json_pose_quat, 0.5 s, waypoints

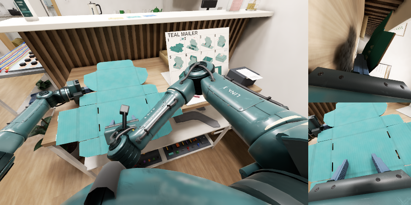R 417 6 859, 87 0 -50, 0 -100 0, 70. L 665 107 876, 29 -95 -11, -1 -12 99, 0. Base. Head -18 44. Camera 107 -25 1237, 68 -22 -69, -31 -95 0
{"right": {"position": [0.417, 0.006, 0.859], "rotation": [0.000, -0.865, 0.003, -0.501], "gripper": 0.070}, "left": {"position": [0.665, 0.107, 0.876], "rotation": [0.658, 0.738, 0.094, 0.114], "gripper": 0.000}, "base": [0.000, 0.000, 0.000], "head": [-0.314, 0.768]}

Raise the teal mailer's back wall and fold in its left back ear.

{"right": {"position": [0.459, 0.006, 0.837], "rotation": [0.004, -0.846, 0.003, -0.533]}, "left": {"position": [0.666, 0.107, 0.876], "rotation": [0.657, 0.739, 0.094, 0.114]}}
